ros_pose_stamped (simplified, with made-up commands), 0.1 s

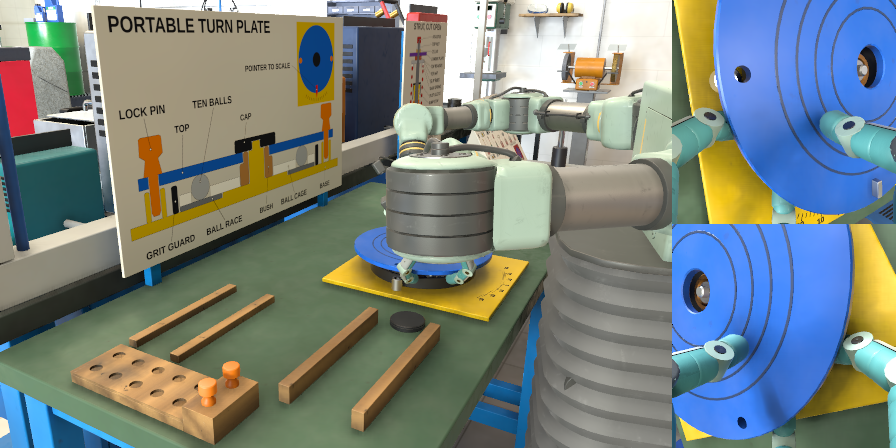R 461 -209 51, -15 55 -82, 22 -79 -57, 55, tips 0 -35 147, 31 17 147, -31 18 147. L 406 -10 53, 15 -56 -82, 22 -79 58, 55, tips 0 36 147, 31 -17 146, -30 -18 146. Base. Camera 318 903 424, 26 -92 -31, -96 -27 1
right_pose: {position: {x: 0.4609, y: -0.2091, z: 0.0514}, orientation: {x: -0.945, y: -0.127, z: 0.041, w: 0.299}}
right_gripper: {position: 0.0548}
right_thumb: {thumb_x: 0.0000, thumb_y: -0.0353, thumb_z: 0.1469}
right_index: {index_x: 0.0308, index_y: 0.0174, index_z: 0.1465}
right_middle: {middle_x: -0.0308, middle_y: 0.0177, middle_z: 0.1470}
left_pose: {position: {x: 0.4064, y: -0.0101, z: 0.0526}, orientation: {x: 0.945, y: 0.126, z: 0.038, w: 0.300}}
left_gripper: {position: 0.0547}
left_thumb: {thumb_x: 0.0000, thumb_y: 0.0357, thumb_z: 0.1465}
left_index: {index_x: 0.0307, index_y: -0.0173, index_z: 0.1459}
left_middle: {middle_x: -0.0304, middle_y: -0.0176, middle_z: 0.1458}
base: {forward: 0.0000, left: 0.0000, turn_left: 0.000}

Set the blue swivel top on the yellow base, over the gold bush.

right_pose: {position: {x: 0.4614, y: -0.2056, z: 0.0452}, orientation: {x: -0.945, y: -0.127, z: 0.041, w: 0.299}}
right_gripper: {position: 0.0402}
right_thumb: {thumb_x: 0.0000, thumb_y: -0.0354, thumb_z: 0.1472}
right_index: {index_x: 0.0288, index_y: 0.0124, index_z: 0.1456}
right_middle: {middle_x: -0.0290, middle_y: 0.0134, middle_z: 0.1460}
left_pose: {position: {x: 0.4091, y: -0.0067, z: 0.0469}, orientation: {x: 0.945, y: 0.126, z: 0.039, w: 0.299}}
left_gripper: {position: 0.0396}
left_thumb: {thumb_x: 0.0000, thumb_y: 0.0357, thumb_z: 0.1466}
left_index: {index_x: 0.0288, index_y: -0.0125, index_z: 0.1449}
left_middle: {middle_x: -0.0285, middle_y: -0.0135, middle_z: 0.1458}
